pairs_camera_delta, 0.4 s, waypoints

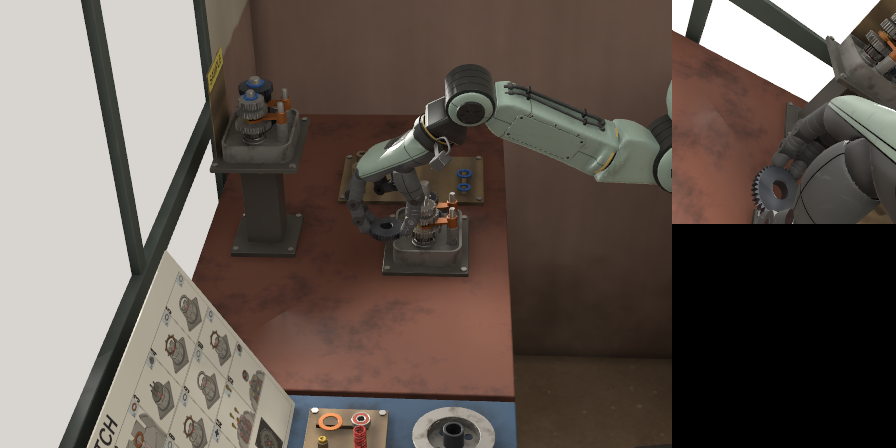R 79 -2 1744, 4 84 54, -92 -17 34, 44, tips 19 24 149, 31 87 150, 8 87 149, -13 52 68. Base. Camera 1079, -5 -83 -55

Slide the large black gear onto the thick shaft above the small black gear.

position x=+53 y=-126 z=+73 rotation rx=+1.2 ry=+11.2 rz=+7.3 grip=-14 thumb thumb_x=+2 thumb_y=+16 thumb_z=-3 index index_x=-1 index_y=-8 index_z=-2 middle middle_x=+0 middle_y=-5 middle_z=-1 ring ring_x=+0 ring_y=+0 ring_z=+0 | base forward=+0 left=+0 turn_left=+0.0
